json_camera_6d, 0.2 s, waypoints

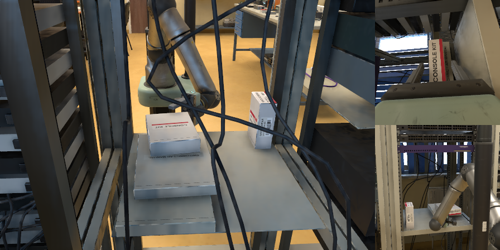R -44 -19 940, -56 35 -75, -1 90 43, 70. Base. Camera 468, 1 -90 -43
{"arm": {"position": [-0.044, -0.019, 0.940], "rotation": [-0.827, -0.250, 0.504, -0.011, 0.902, 0.431], "gripper": 0.070}, "base": [0.000, 0.000, 0.000]}

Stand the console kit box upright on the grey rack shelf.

{"arm": {"position": [-0.049, -0.008, 0.918], "rotation": [-0.829, -0.249, 0.501, -0.010, 0.902, 0.432], "gripper": 0.070}, "base": [0.000, 0.000, 0.000]}
